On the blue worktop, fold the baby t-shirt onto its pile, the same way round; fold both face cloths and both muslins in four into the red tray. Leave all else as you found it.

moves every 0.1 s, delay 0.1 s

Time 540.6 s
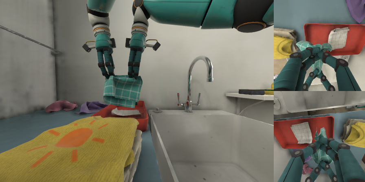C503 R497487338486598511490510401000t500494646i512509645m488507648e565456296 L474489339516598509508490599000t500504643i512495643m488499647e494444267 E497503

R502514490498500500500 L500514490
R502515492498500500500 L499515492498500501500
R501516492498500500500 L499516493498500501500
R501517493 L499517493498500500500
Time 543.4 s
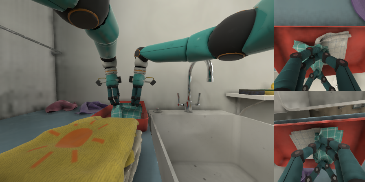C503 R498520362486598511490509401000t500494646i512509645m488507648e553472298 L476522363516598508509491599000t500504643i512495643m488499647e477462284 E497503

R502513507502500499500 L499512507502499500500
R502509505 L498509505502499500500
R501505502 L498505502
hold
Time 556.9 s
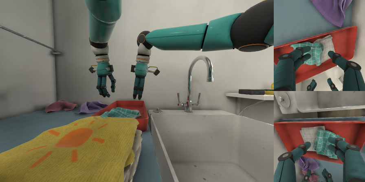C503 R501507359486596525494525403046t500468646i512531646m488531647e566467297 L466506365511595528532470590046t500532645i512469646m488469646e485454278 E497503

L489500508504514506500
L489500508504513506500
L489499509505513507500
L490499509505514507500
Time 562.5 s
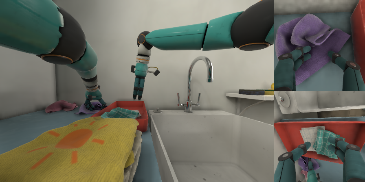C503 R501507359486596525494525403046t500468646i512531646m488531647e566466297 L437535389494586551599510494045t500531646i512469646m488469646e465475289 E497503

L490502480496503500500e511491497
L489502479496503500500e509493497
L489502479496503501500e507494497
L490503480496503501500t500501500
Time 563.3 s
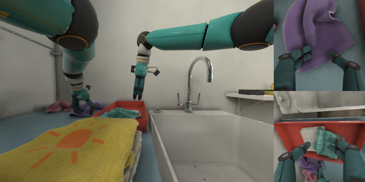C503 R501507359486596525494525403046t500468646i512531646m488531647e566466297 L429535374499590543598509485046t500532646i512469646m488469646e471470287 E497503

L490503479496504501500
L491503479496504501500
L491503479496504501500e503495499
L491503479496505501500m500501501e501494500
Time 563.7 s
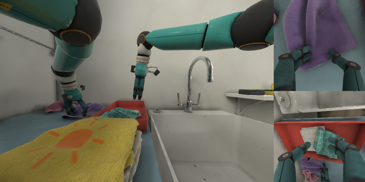C503 R501507359486596525494525403046t500468646i512531646m488531647e566466297 L425535365501592539597508479046t500532646i512469646m488469646e472468287 E497503

L491503479495505501500
L491503478495504501500
L491503478496504501500
L492503478496505500500
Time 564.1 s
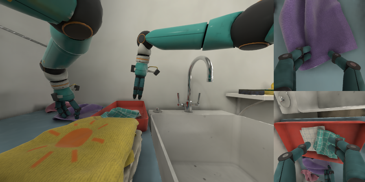C503 R501507359486596525494525403046t500468646i512531646m488531647e566466297 L421534355503594533595508471045t500531645i512469646m488470647e473465286 E497503

L493503479496505500500
L492503480496504501500t500501500m500500499
L495503487
hold
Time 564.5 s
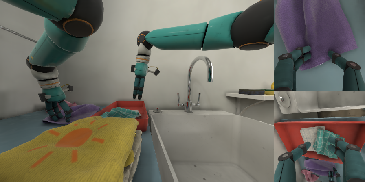C503 R501507359486596525494525403046t500468646i512531646m488531647e566466297 L418535348504596529594506465045t500531645i512469646m488470647e473465286 E497503

Lm500499500
hold
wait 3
L500503495499501500500
L500503490498501501500
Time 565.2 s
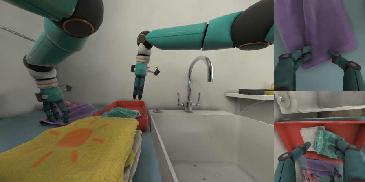C503 R501507359486596525494525403046t500468646i512531646m488531647e566466297 L417535346504596529593506465045t500531645i512469646m488470646e473465286 E497503

L501502484497502501500t500502501e506497497
L501502480497502501500e508496496
L501503478497502501500
L502503478496503501500m500499501
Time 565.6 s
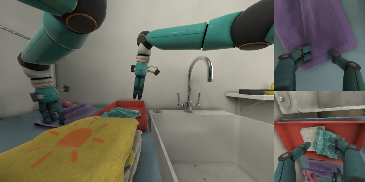C503 R501507359486596525494525403046t500468646i512531646m488531647e566466297 L417535339504597525592506462045t500531645i512469646m488469646e477463284 E497503

L502503478496503501500
L502503478496502501500
L502503478496502501500
L502503478497503501500m500501500
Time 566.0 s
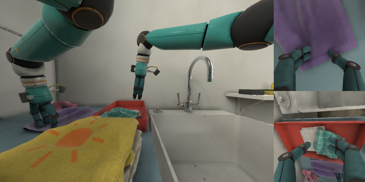C503 R501507359486596525494525403046t500468646i512531646m488531647e566466297 L418535331504598521591505459045t500531645i512469646m488468647e479463283 E497503

L502503478497503501500t500503501
L503503478497502501500m500502499e508498495
L503503478497502501500
L503503478497503501500
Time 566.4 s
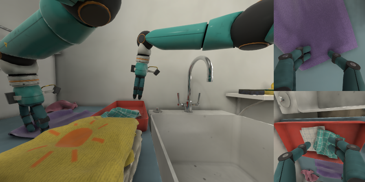C503 R501507359486596525494525403046t500468646i512531646m488531647e566466297 L419534321503598517590505456045t500531646i512469646m488469647e483462280 E497503

L503503478497503501500
L503503478497502501500
L503503478498502501500
L503503478498502500500
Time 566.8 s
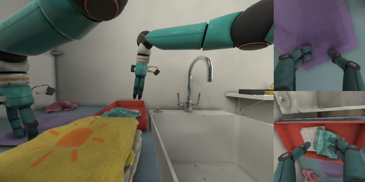C503 R501507359486596525494525403046t500468646i512531646m488531647e566466297 L420534312503599514588504452045t500531646i512469646m488470646e487462278 E497503

L503503478498502500500
L503503478e508499494
L504503478499502501500e507499494
L504503478498502501500
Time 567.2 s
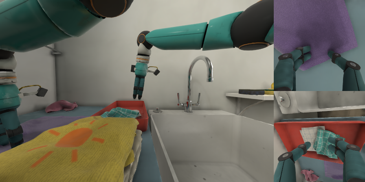C503 R501507359486596525494525403046t500468646i512531646m488531647e566466297 L421535304503599512587503451045t500531646i512469646m488470646e489462277 E497503

L503503482t500503500
L502503487499501501500
L501503493
hold
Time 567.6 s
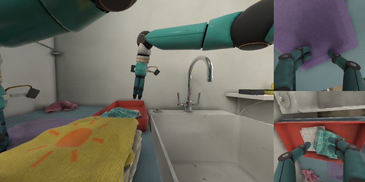C503 R501507359486596525494525403046t500468646i512531646m488531647e566466297 L422535297503599511586503449045t500531645i512469646m488470646e491462275 E497503

Lm500500501
Lt500503501
L500501498
L500492498
L500482499
L499474500500496500500t500500501
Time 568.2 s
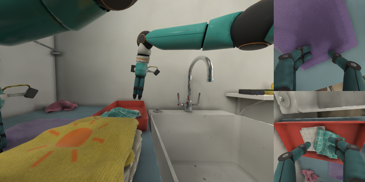C503 R501507359486596525494525403046t500468646i512531646m488531647e566466297 L422532296502599510586503449048t500534646i512469646m488470647e492460274 E497503

L498472500500491499500t500498499m500500499
L495475500499487499500
L491479501499485499500t500498499e493485502
L487484501499484499500e489486505
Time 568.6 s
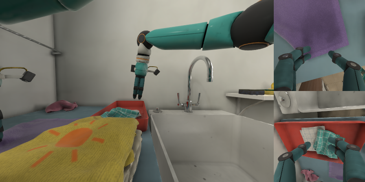C503 R501507359486596526494525403046t500468646i512531646m488531647e566466297 L421522296502599510591502459046t500533646i512469646m488470647e492455273 E497503

L485485501499483499500
L484487500499483499500
L484489500499483499500
L485492501499484499500
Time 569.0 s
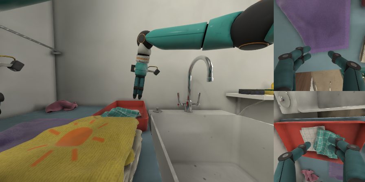C503 R501507359486596525494525403046t500468646i512531646m488531647e566466297 L414514297501600509599500486045t500532645i512469646m488470646e485450277 E497503

L486493501499484499500
L488494501499483499500
L490495500499483499500
L491496500499484498500
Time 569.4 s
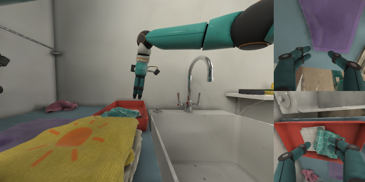C503 R501507359486596525494525403046t500468646i512531646m488531647e566466297 L409512297501600507600499508045t500532645i512469646m488470646e481449279 E497503

L491496500499484498500e491496504
L491497500499484498500e491497504
L492497500500484498500e491498504
L492498500499483498500e491498504
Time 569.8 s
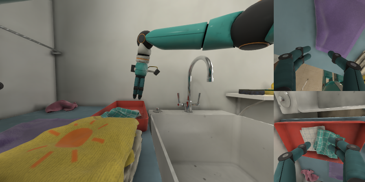C503 R501507359486596526494525403046t500468646i512531646m488531647e566466297 L405510297502600506595496532045t500532645i512469646m488470646e477448281 E497503

L493497501499483498500e492500504
L493497501499484498500e491500504
L493498500499484498500
L494498500499483498500
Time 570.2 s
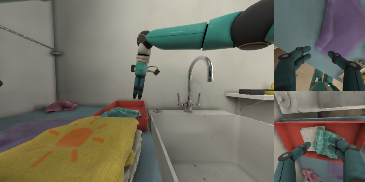C503 R501507359486596525494525403046t500468646i512531646m488531647e566466297 L402509297504600505583494555045t500532645i512469646m488470646e473448283 E497503

L495499500499484498500
L496500500499487499500
L497500500500491499500
L499500500500495499500
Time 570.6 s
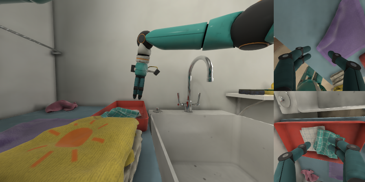C503 R501507359486596525494525403046t500468646i512531646m488531647e566466297 L399508297505600505567493574045t500532645i512469646m488470646e470449285 E497503

hold
hold
R497500498499500499500 L505500508499498500500
R494500496497500499500 L510501518499494500500
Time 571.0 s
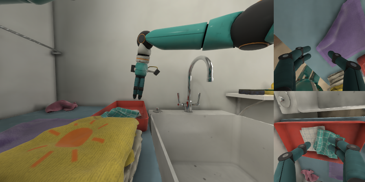C503 R501507359486596525494525403046t500468646i512531646m488531647e565466297 L399508298506600505565493576045t500532645i512469646m488470646e470449285 E497503

R490501494495500500500 L516501529498490500500e509506498
R488501492494500500500 L521501536498487499500e509507498
R486501491494500499500 L524501540498485499500e508506498
R486500492494500499500 L523501540497485499500
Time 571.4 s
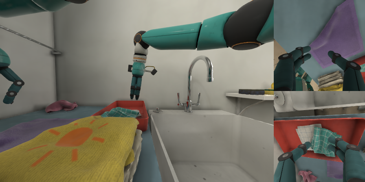C503 R496507356487598518494517402046t500468646i512531646m488531647e559465298 L407509311506600502551495586045t500532645i512469646m488470646e474452284 E497503

R487502491494499499500 L523501540497485499500
R486501491494499500500 L522501540498485499500
R486501492494500500500 L523501539498485498500
R486501492494500500500 L522501539498485498500
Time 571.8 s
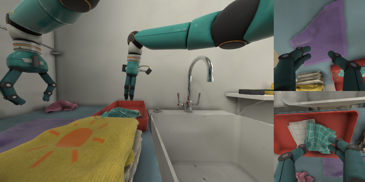C503 R490508352487599509495508400046t500468646i512531646m488531647e551465297 L417509328507600499532499595045t500532645i512469646m488470646e473456285 E497503

R486501491494500499500 L522501540498485499500
R487501492494500499500 L522501538498485499500e486501505
R490500493495500500500 L518501531499488499500e486499505
R493500495496500500500 L512501522500492499500
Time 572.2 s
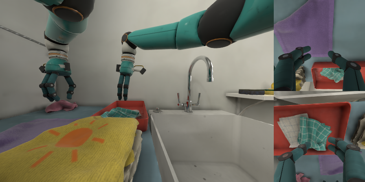C503 R484508348488599499495499400046t500468646i512531646m488531647e544465296 L428510344509600496510503599045t500532645i512469646m488470646e467457288 E497503

R496501497 L507501511500495499500
hold
hold
L500500500
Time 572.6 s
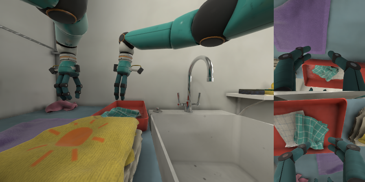C503 R483508347488599497495496400046t500468646i512531646m488531647e542464296 L430510348510599496504503600045t500532645i512469646m488470646e465457288 E497503

hold
hold
B500502500
B501506500
B501512500
